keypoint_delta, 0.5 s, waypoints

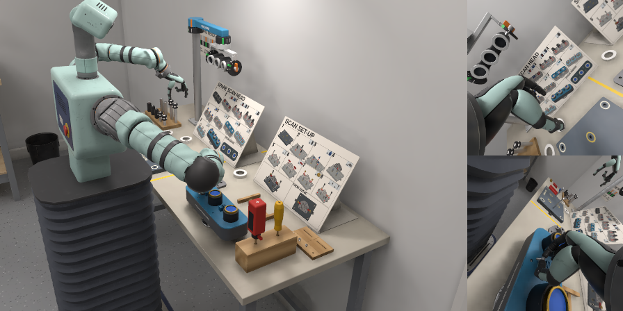R -106 846 1360, 0 100 0, -26 0 97, 0, tips 15 29 91, 16 47 91, 5 36 58. L -235 655 1843, 0 100 0, -90 0 -43, 40, tips 13 -3 105, 13 -75 105, 6 -37 62. Base. Camera 1746, 1 46 89, 100 -1 0

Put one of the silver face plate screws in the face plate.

R502506495502499496500499504t500502499i501498499m500500500 L500500500503500502495500498t500499500i500500500m500500500 B500500500
